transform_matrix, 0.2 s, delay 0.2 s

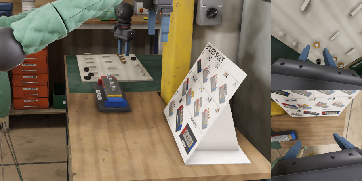R 604 -712 332, 0 0 -100, 0 -100 0, 110. L 741 186 65, 0 0 -100, -39 92 0, 45. Camera 163 -1978 581, 27 91 -30, 96 -28 3
right matrix: 1.000 0.000 -0.002 0.604 0.000 -1.000 0.001 -0.712 -0.002 -0.001 -1.000 0.332; gripper: 0.110
left matrix: -0.920 -0.393 -0.001 0.741 -0.393 0.920 0.002 0.186 0.000 0.002 -1.000 0.065; gripper: 0.045

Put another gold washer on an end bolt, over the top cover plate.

right matrix: 1.000 -0.001 -0.003 0.604 -0.001 -1.000 0.000 -0.713 -0.003 0.000 -1.000 0.332
left matrix: -0.920 -0.393 -0.002 0.741 -0.393 0.920 0.002 0.186 0.001 0.002 -1.000 0.031
